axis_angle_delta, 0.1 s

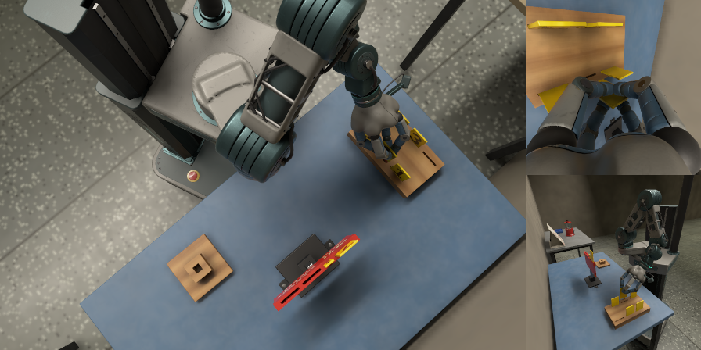R 446 58 112, 63 -31 -72, 14 -86 49, 4, tips 0 -11 156, 11 0 156, 0 12 155, -12 0 155. Base. Camera 283 -247 1090, -7 12 -99, 90 44 -1

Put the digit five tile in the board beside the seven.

position: -0.5 -3.0 3.9; rotation: 0.03 0.08 -1.00 8.0; gripper: 0.0; thumb: 0.0 1.9 -1.2; index: -2.7 0.0 -1.8; middle: 0.0 -2.7 -1.9; ring: 2.8 0.0 -2.0
base: 0.0 0.0 0.0
